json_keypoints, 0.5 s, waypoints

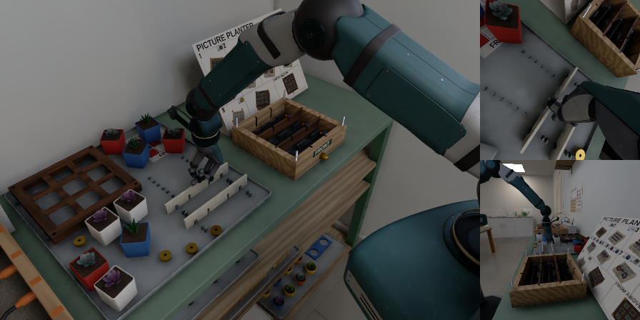R 563 328 58, -21 56 -80, 28 -75 -60, 0, tips 48 63 108, 20 43 118, 5 34 78. Base. Camera -133 456 730, 72 -26 -65, -34 -94 -1
{"arm": {"points": [588.9, 261.0, 153.9, 560.4, 335.9, 64.1, 566.0, 321.0, 52.0], "thumb": [47.8, 63.1, 107.7], "index": [20.1, 43.1, 117.7], "middle": [5.3, 34.1, 77.6]}, "base": [0.0, 0.0, 0.000]}

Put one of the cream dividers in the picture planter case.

{"arm": {"points": [591.9, 262.2, 126.0, 563.4, 337.1, 36.2, 569.0, 322.1, 24.2], "thumb": [46.8, 63.1, 107.6], "index": [20.1, 43.6, 117.1], "middle": [5.3, 34.1, 77.7]}}
